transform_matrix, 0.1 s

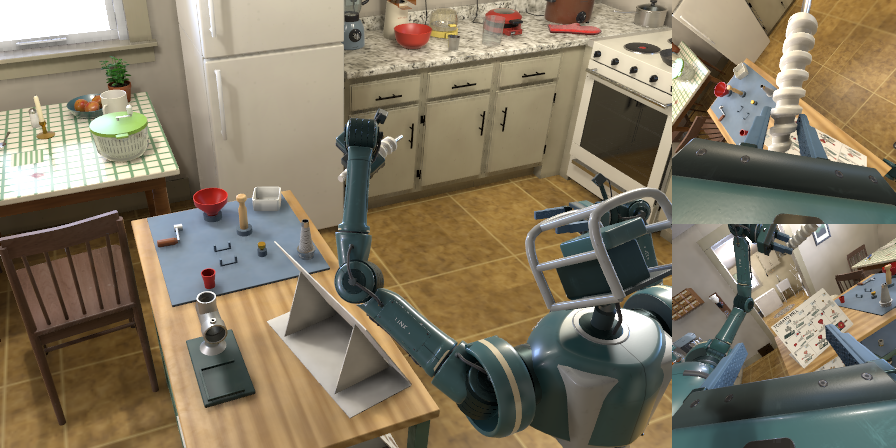R 386 -160 410, 24 97 -7, 93 -24 -28, 110. L 604 242 532, 64 -27 -72, -74 -45 -49, 36. Base. Camera -642 797 1248, 78 -31 -54, -37 -93 0
right matrix: 0.290 0.928 0.235 0.386 -0.002 -0.245 0.970 -0.160 0.957 -0.282 -0.069 0.410; gripper: 0.110
left matrix: 0.193 -0.743 0.641 0.604 -0.852 -0.451 -0.266 0.242 0.487 -0.495 -0.720 0.532; gripper: 0.036
base: 0.000 0.000 0.000

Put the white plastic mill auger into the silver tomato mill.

right matrix: 0.290 0.928 0.236 0.386 -0.002 -0.246 0.969 -0.159 0.957 -0.281 -0.070 0.411
left matrix: 0.267 -0.690 0.673 0.582 -0.815 -0.534 -0.224 0.297 0.514 -0.489 -0.705 0.521; gripper: 0.001
